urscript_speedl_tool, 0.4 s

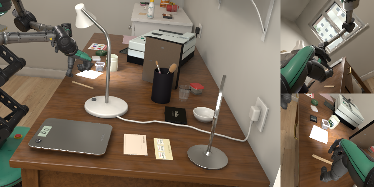R -220 480 1222, -4 100 9, 58 -5 81, 30, tips 16 14 112, 16 73 108, 6 44 74, -10 40 66, -21 39 60. L -342 409 1355, 7 57 -82, 0 82 57, 24, tips 15 -27 124, 24 -66 126, 6 -66 126, -10 -40 66, -21 -39 59. Base. Camera 529, 4 41 91, 100 -9 0

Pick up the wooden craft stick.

speedl(in_tool([-0.131, 0.049, 0.022, 0.11, -0.16, -0.27]), a=5) # right
rq_move(223) # right
set_thumb([0.003, 0.025, -0.001]) # right
set_index([0.002, -0.013, -0.002]) # right
set_middle([0.000, 0.000, 0.000]) # right
set_ring([0.000, 0.000, 0.000]) # right
set_little([0.000, 0.000, 0.000]) # right
speedl(in_tool([0.000, 0.000, 0.000, 0.00, 0.00, 0.00]), a=5) # left
rq_move(190) # left
set_thumb([0.000, 0.000, 0.000]) # left
set_index([0.000, 0.000, 0.000]) # left
set_middle([0.000, 0.000, 0.000]) # left
set_ring([0.000, 0.000, 0.000]) # left
set_little([0.000, 0.000, 0.000]) # left
set_base([0.000, 0.000, 0.000])
